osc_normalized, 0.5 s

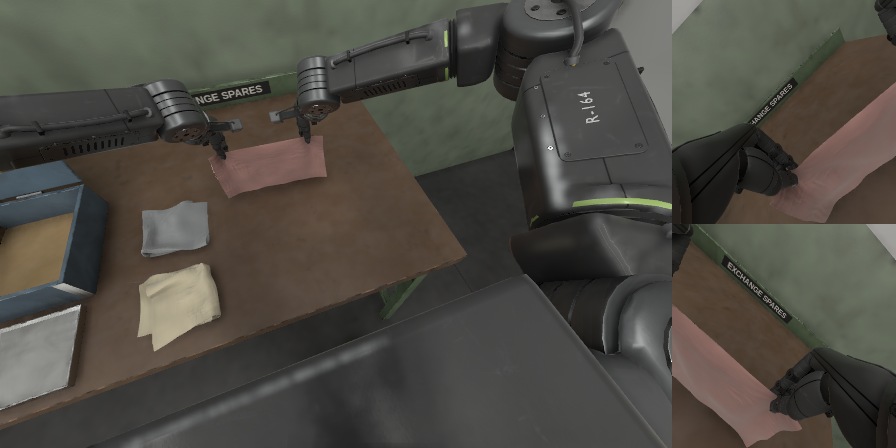R 613 -126 140, 4 0 -100, 100 -5 4, 0, tips 12 30 106, 20 40 105, 6 42 107, -8 36 47, -18 35 42. L 623 70 140, 4 0 -100, -100 5 -4, 0, tips 13 -32 105, 21 -41 105, 5 -40 106, -9 -36 47, -18 -35 43. Base. Head -20 58. Camera 120 -24 544, 49 -18 -85, -34 -94 0

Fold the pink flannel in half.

[0.015, 0.011, 0.100, 0.009, -0.012, 0.036, 1.00, 0.000, 0.000, 0.000, 0.000, 0.000, 0.000, 0.000, 0.000, 0.000, 0.000, 0.000, 0.000, 0.000, 0.000, 0.000, -0.019, 0.015, 0.102, -0.003, -0.004, 0.038, 1.00, 0.000, 0.000, 0.000, 0.000, 0.000, 0.000, 0.000, 0.000, 0.000, 0.000, 0.000, 0.000, 0.000, 0.000, 0.000, 0.000, 0.000, 0.000, 0.000, 0.000]
